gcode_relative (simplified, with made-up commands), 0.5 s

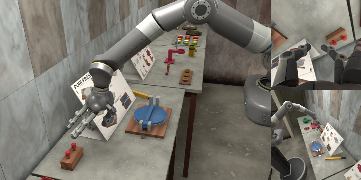R 735 197 157, 17 -4 -98, 56 82 6, 32, tips 0 -29 175, 30 125 157, 0 27 178, -30 125 157. Base. Camera 284 984 784, 30 -84 -46, -94 -33 -1

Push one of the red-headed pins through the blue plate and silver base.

G91 G1 X65.1 Y66.6 Z-12.6 A-8.4 B-11.4 C3.8 S32.4
